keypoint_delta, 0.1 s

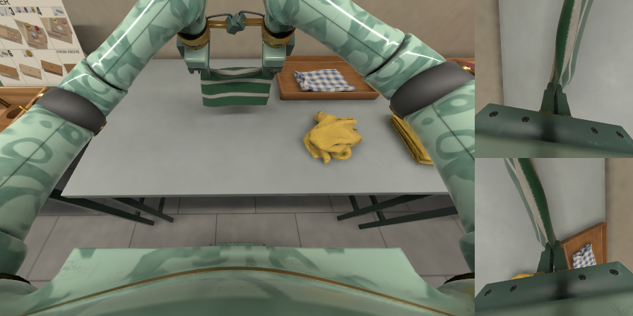R 86 276 460, 1 90 43, 2 -43 90, 4. L -91 278 455, 1 90 43, -3 43 -90, 3. Base. Head 0 60. Camera 1271, 0 87 50, 100 0 0

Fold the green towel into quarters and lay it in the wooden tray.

R502500500499499505499503497 L501500500500498505500502497 B512455500
